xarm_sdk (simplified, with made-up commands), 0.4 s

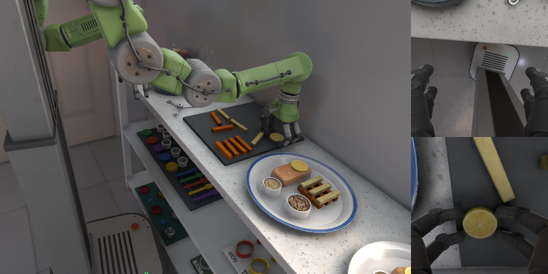R 589 -171 12, 0 1 -100, -17 98 0, 42, tips 18 -29 131, 18 29 131, -18 29 130, -18 -29 131. L 184 188 70, 0 0 -100, 22 -98 0, 126, tips 18 74 147, 18 -74 147, -18 -74 147, -18 74 147. Base. Camera 30 -806 565, 35 74 -58, 93 -37 9
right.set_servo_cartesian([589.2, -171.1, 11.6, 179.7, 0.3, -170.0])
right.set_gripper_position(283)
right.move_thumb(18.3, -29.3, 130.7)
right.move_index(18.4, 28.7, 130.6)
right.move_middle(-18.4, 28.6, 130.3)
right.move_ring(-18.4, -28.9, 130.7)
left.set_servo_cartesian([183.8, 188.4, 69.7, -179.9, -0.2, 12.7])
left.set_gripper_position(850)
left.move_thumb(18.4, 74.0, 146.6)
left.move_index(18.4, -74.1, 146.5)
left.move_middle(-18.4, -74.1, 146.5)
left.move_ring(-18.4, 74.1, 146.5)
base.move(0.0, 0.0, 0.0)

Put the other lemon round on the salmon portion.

right.set_servo_cartesian([590.2, -171.0, 9.9, 179.7, 0.3, -170.1])
right.set_gripper_position(212)
right.move_thumb(18.3, -24.8, 129.2)
right.move_index(18.4, 21.7, 129.2)
right.move_middle(-18.4, 22.5, 129.0)
right.move_ring(-18.4, -22.5, 129.2)
left.set_servo_cartesian([184.1, 188.3, 69.7, -180.0, -0.2, 12.7])
